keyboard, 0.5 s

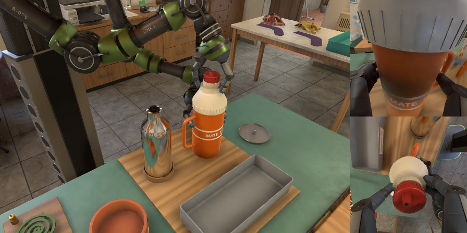R 108 375 679, 0 100 0, -81 0 59, 58, tips 0 -38 145, 12 38 147, -12 38 147. L 104 517 683, 28 18 -94, -96 0 -28, 96, tips 0 55 145, 12 -58 146, -12 -58 146. Base. Camera 1520, -1 59 81, 100 1 0

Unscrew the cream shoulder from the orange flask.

R> w1 q15 z7 thumb 0 -11 0 index 0 8 0 middle 0 9 0 L> d1 r1 w1 e12 x15
